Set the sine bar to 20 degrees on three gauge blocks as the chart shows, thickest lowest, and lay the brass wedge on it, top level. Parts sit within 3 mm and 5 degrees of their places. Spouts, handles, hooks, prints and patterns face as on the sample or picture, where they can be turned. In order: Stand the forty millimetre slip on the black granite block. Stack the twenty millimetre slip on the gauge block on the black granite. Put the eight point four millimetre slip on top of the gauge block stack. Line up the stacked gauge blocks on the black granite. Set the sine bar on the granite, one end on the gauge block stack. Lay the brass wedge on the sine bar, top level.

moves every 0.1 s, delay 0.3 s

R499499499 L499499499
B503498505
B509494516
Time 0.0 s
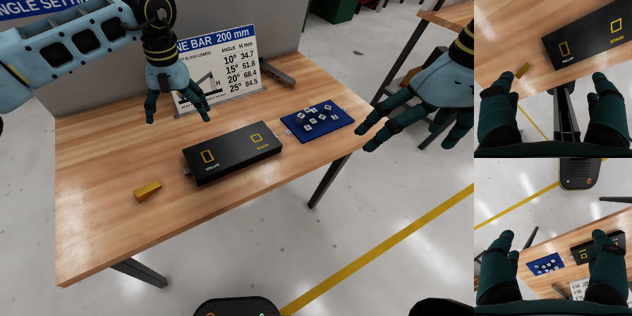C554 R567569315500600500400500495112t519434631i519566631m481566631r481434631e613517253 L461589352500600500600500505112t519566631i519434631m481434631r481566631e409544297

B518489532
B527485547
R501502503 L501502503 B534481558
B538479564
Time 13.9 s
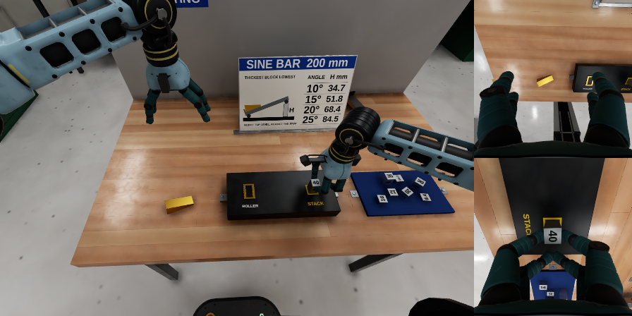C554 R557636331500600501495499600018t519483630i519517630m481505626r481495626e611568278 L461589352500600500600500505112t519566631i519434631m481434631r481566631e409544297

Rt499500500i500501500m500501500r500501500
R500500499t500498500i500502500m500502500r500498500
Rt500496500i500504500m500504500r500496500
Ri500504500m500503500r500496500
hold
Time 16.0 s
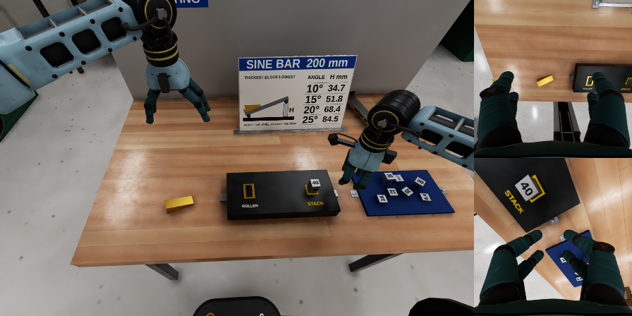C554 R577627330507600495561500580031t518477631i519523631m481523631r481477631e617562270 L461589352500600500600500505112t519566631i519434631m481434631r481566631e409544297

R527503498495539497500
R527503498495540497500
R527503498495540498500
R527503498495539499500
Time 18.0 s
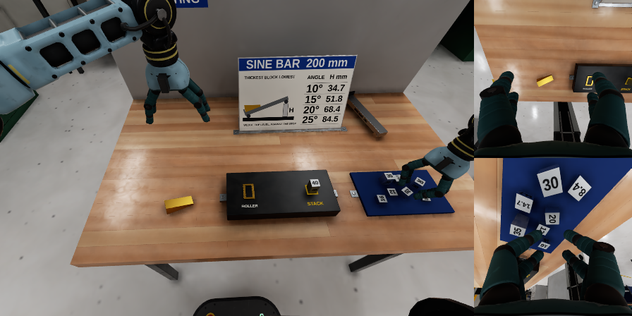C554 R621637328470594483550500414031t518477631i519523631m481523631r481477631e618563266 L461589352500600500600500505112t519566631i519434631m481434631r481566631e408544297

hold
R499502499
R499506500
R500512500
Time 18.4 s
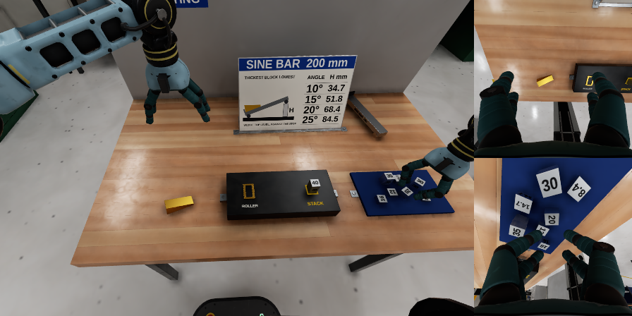C554 R621637328470594483551500414031t518477631i519523631m481523631r481477631e618563266 L461589352500600500600500505112t519566631i519434631m481434631r481566631e408544297

R500517499
R500518499
R499516499
R499512499
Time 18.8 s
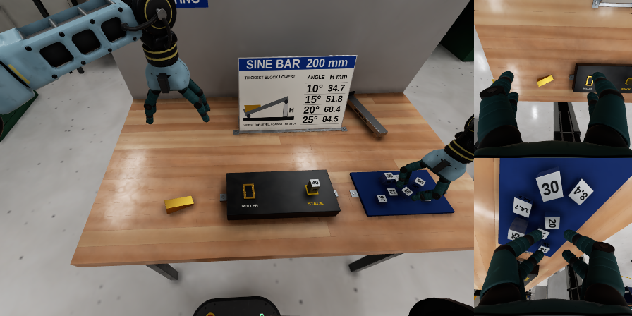C554 R621642328470594482551500414031t518477631i519523631m481523631r481477631e617565267 L461589352500600500600500505112t519566631i519434631m481434631r481566631e408544297

R499508499
hold
R499501498
hold
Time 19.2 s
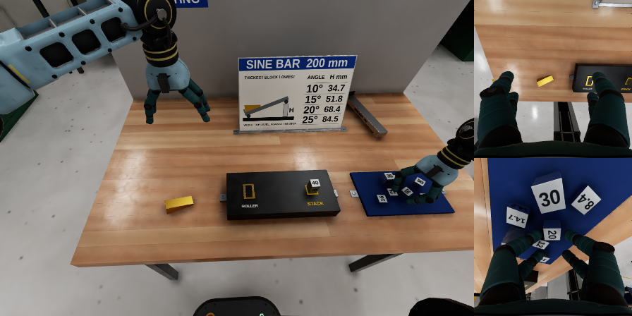C554 R621646328470594483551500414031t518477631i519523631m481523631r481477631e616567269 L461589352500600500600500505112t519566631i519434631m481434631r481566631e408544297

hold
hold
Rt500505500i500496500m500495500r500505500
hold
Rt500505500i500496500m500495500r500505500
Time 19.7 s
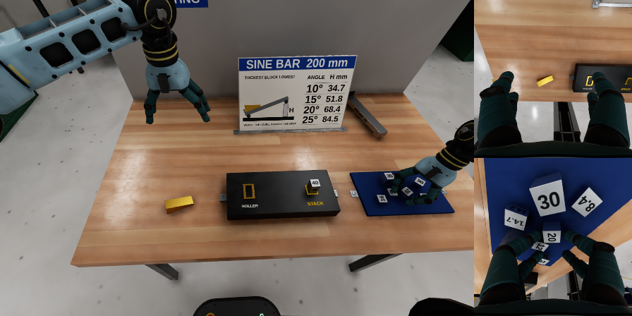C554 R621647328470594483551500414031t518477631i519523631m481523631r481477631e616567269 L461589352500600500600500505112t519566631i519434631m481434631r481566631e408544297

Rt500505500i500496500m500495500r500505500
Rt500502500i500496500m500496500r500505500
Rt500504498i500493498m500494498r500506498
Rt500512494i500481492m500483492r500517492
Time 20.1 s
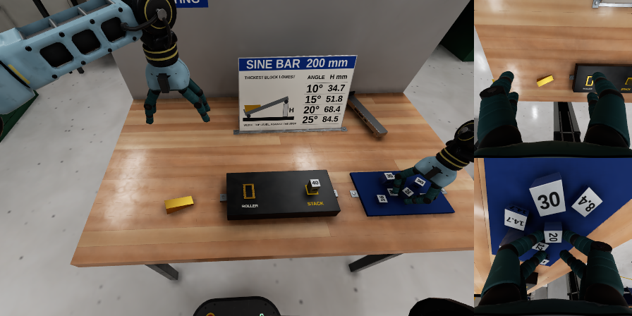C554 R621647328470594483551500414022t518482631i519520631m481518631r481482631e616567269 L461589352500600500600500505112t519566631i519434631m481434631r481566631e408544297

Rt500520491i500471486m500474486r500526486
R499495499t500518492i500473487m500480489r500520489
R499489499i500472487m500485492r500515492
R496478499500499500500t500517493i500473487r500514492
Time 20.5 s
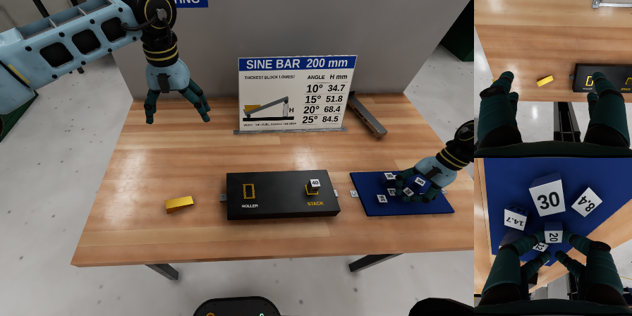C554 R621647328470594483551500414018t518484630i519518631m481506627r481494627e616567269 L461589352500600500600500505112t519566631i519434631m481434631r481566631e408544297

R490467499t500516494i500474488m500486493r500513493
R481463500500492500500m500487493
R472468500500481500500
R468477501500470500500t500515494i500475489m500488494r500512494
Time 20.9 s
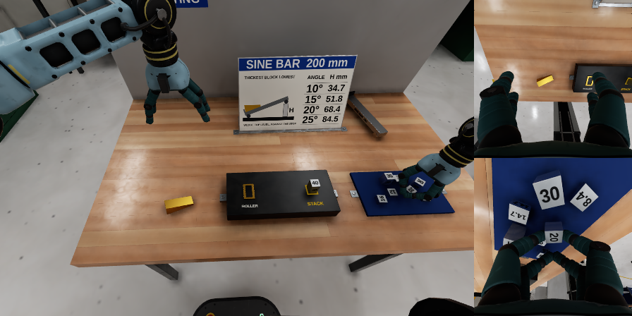C554 R620640328471594482551500414018t518484630i519518631m481505627r481495627e617565267 L461589352500600500600500505112t519566631i519434631m481434631r481566631e408544297

R467485501499463500500i500476489r500511494e494498514
R468490501499461500500m500489495r500511495
R469492501500460500500t500514495i500477490
R469494500500460500500
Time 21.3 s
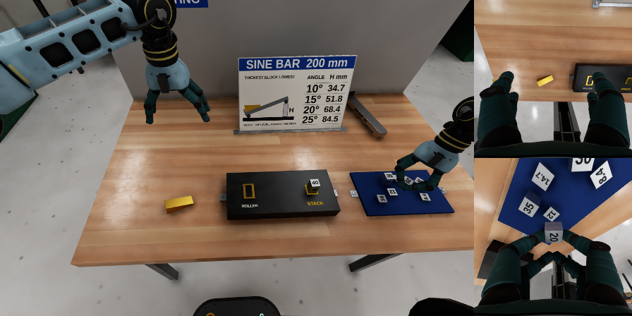C554 R610631329478594474575500434018t518484630i519518631m481505627r481494627e618562268 L461589352500600500600500505112t519566631i519434631m481434631r481566631e408544297

R469495499500460500500m500490495r500510495
R469494499499460501500
R469494500499460501500t500513495i500479491m500491495r500509495
R470494500499460500500r500508496
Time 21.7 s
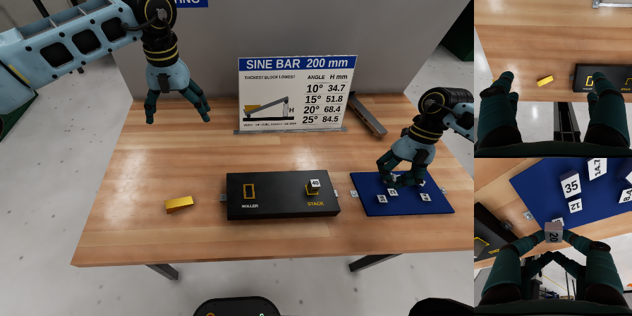C554 R599629329496594466599499485018t518484630i519518631m481505627r481494627e615563272 L461589352500600500600500505112t519566631i519434631m481434631r481566631e408544297

R470495500500460500500t500512496i500480492m500492496
R469495499500460500500
R469495499500461501500
R469494499500461501500
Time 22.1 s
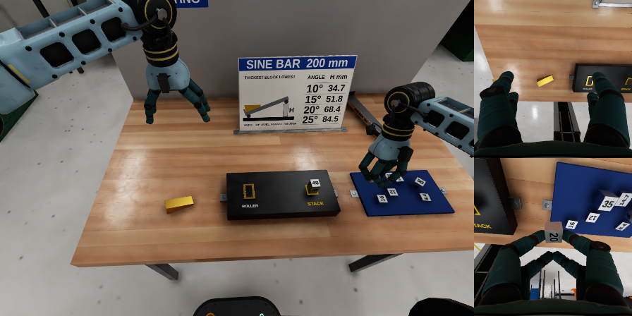C554 R590628329511594467596500529018t518484630i519518631m481506627r481494627e613564277 L461589352500600500600500505112t519566631i519434631m481434631r481566631e409544297

R470494499500461501500i500481492m500493496r500507496
R470494498500460500500t500511496m500493497r500507497
R470495498500460500500m500494497
R470495499500460500500i500482493r500506497
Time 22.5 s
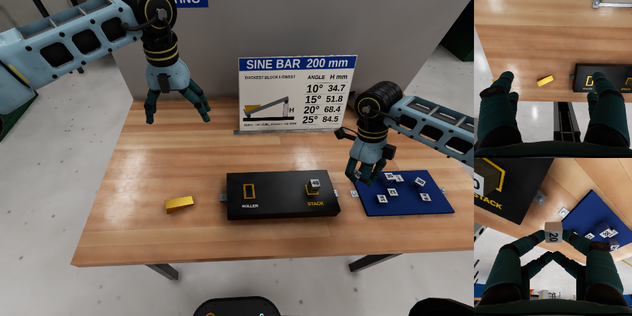C554 R579626330525594476570500571018t518484631i519518631m481506627r481494627e610565281 L461589352500600500600500505112t519566631i519434631m481434631r481566631e409544297

R470495499499461500500e491497512
R468495499499464500500
R465496499500469501500
R468500499500478501500
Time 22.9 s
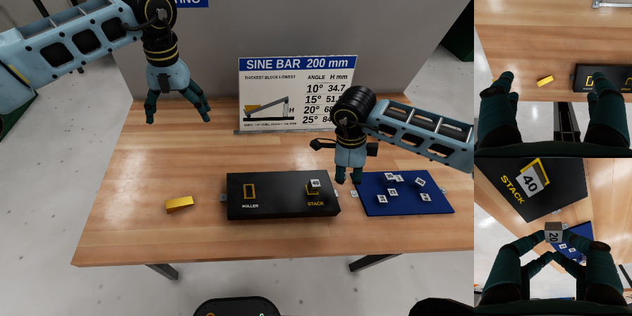C554 R568624330534594492521500598019t518484631i519518631m481506627r481494627e607565284 L461589352500600500600500505112t519566631i519434631m481434631r481566631e409544297

R478506499500488501500
R489507499
R496505498
hold
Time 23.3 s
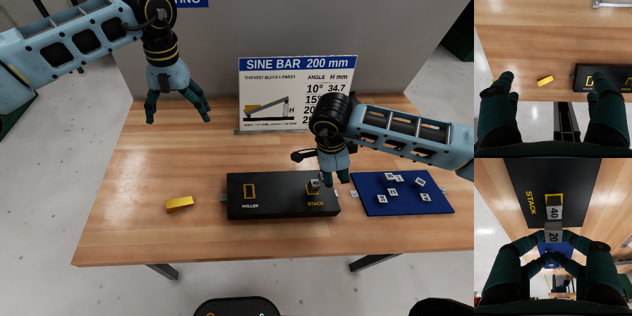C554 R558625330535594501496501600019t518484631i519518631m481506627r481494627e604565289 L461589352500600500600500505112t519566631i519434631m481434631r481566631e409544297

hold
hold
hold
R499501500501500500500
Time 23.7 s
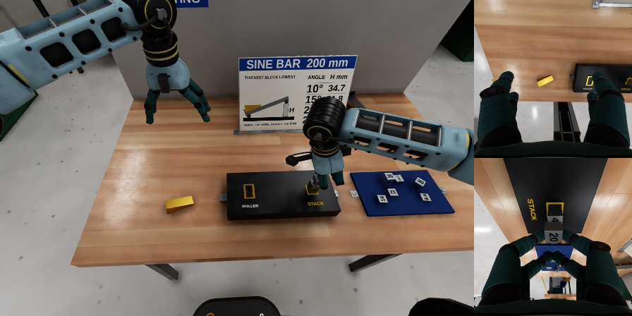C554 R557626330534594501496501600019t518484631i519518631m481506627r481494627e603565289 L461589352500600500600500505112t519566631i519434631m481434631r481566631e409544297

R499504501501500501500
R499506501
R500506500501501502500
R500506499
R500504499
R499502499
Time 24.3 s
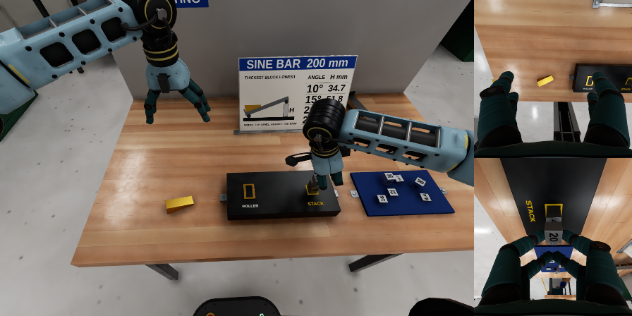C554 R557628331533594502496500600019t518484631i519518631m481506627r481494627e603566289 L461589352500600500600500505112t519566631i519434631m481434631r481566631e409544297

hold
hold
hold
R500500499t500508498i500486495m500495498r500505498
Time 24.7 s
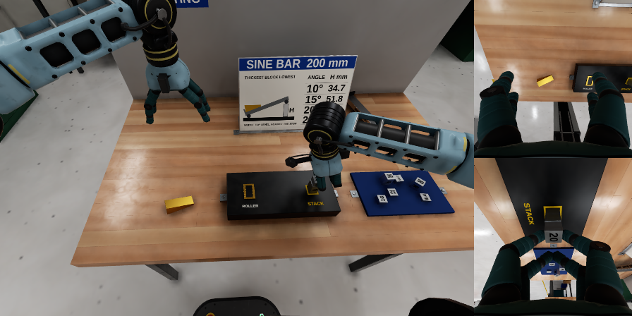C554 R557629331532595502497499600019t518484631i519518631m481506627r481494627e603567288 L461589352500600500600500505112t519566631i519434631m481434631r481566631e409544297

Rt500503499i500495498m500498499r500502499
Rt500499500i500501500m500501500r500499500
Rt500497500i500503500m500503500r500497500
Rt500495500i500505500m500505500r500495500
Rt500491500i500509500m500514502r500487502
Rt500494500i500506500m500515503r500486503
